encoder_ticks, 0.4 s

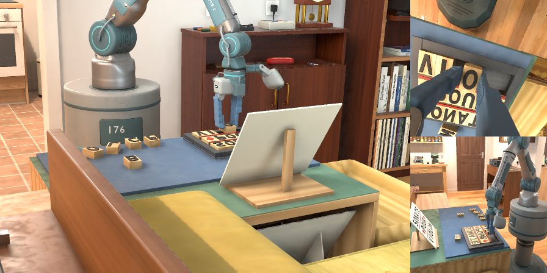R joints -38 34 115 0 31 31, 416 300 56, 0 0 -100, -12 99 0, 33. Torso joints 65. Base. Camera 2029 -358 515, -91 32 -28, 33 94 2
1617,2431,3358,2045,2401,2404,33,65,0,0,2048

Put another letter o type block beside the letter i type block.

1617,2450,3357,2045,2383,2403,25,65,0,0,2048
